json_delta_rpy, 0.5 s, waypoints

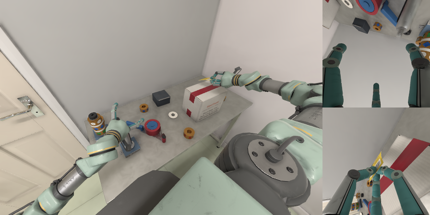R 392 -772 1074, 89 -17 -42, -42 8 -91, 0, tips 0 -7 146, 5 3 146, -5 3 146. L 497 -188 1036, 68 -61 -40, 12 64 -76, 142, tips 0 82 147, 71 -41 146, -71 -41 146. Base. Head -41 43. Camera 86 -59 1486, 55 -48 -69, -66 -75 0

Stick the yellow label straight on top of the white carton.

{"right": {"position": {"x": 2.2, "y": 2.5, "z": -46.1}, "rotation": {"roll": 3.6, "pitch": 17.2, "yaw": 0.6}, "grip": 0.19, "thumb": {"thumb_x": 0.0, "thumb_y": 22.0, "thumb_z": -14.3}, "index": {"index_x": -25.3, "index_y": -14.9, "index_z": -22.3}, "middle": {"middle_x": 27.3, "middle_y": -16.0, "middle_z": -23.5}}, "left": {"position": {"x": 0.2, "y": 0.0, "z": -0.2}, "thumb": {"thumb_x": 0.0, "thumb_y": -0.1, "thumb_z": 0.0}, "index": {"index_x": 0.0, "index_y": 0.5, "index_z": -0.2}, "middle": {"middle_x": 0.0, "middle_y": -0.1, "middle_z": -0.1}}, "base": {"forward": 0.0, "left": 0.1, "turn_left": 0.0}}
